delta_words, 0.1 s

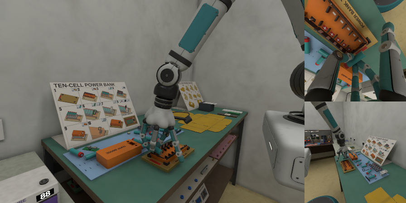R 13 242 491, -16 98 6, -73 -8 -68, 14, tips 0 -19 146, 98 -32 141, 7 10 146, -8 11 146, -100 -32 140. Base. Camera 305, 1 16 99, 100 -3 0

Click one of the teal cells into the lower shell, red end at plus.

R right 23 down 3 away 4 tipleft 1 close 14t500509496i502500499m498493496r502494497l500500500 B500500500
